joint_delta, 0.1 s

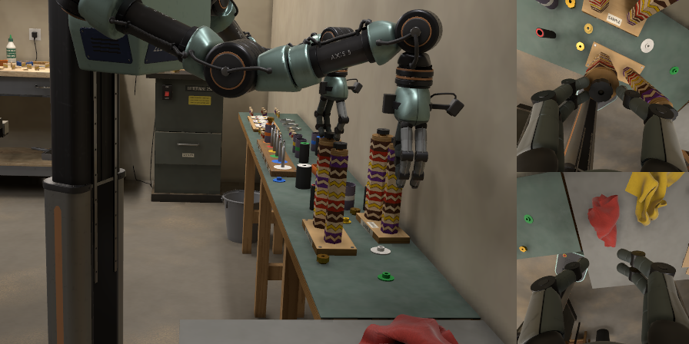R joints 62 -5 48 -2 -110 70, 675 -192 325, 0 0 -100, 40 -92 0, 40, tips 0 -29 145, 12 28 147, -12 28 147. L joints 1 54 124 59 -110 168, 382 373 273, 0 0 -100, 75 -66 0, 37, tips 0 28 146, 12 -27 147, -12 -27 147. Torso joints 854. Base. Camera 867 -1318 594, -36 90 -24, 92 38 5

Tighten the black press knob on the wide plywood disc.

R500500500500500500501t500500500i500500500m500500499 L499499503494498493490t500495500i500505500m500505500 B500500500
